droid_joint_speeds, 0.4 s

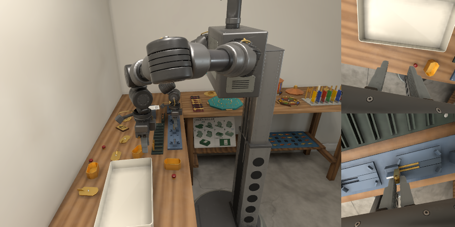R joints 70 30 -121 118 -60 -34 -6, 323 -216 68, 0 0 -100, 0 -100 0, 9. L joints 107 50 -121 121 -69 1 -22, 440 340 284, 1 0 -100, 0 -100 0, 40. Torso joints 902. Base. Camera 318 1044 762, 3 -90 -43, -100 -1 -4

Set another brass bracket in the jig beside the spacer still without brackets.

[0.01, 0.00, 0.00, 0.02, -0.02, 0.00, 0.03, 0.81, 0.00, 0.00, 0.00, 0.00, 0.00, 0.00, 0.00, 0.64, 0.000, 0.000, 0.000, 0.000]
